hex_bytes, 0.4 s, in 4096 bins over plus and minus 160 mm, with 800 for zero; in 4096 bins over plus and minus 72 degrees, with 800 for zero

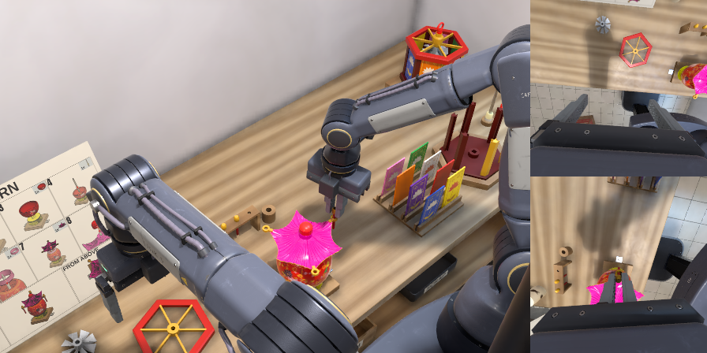R 128 970 845, 0 100 2, 82 1 -58, 11. L -178 819 553, 0 100 0, 77 0 64, 110. Base. Camera 1160, -1 72 69, 100 1 0

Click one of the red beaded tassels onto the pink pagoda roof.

7F7808897800800800FFA800800800800800800000800800800
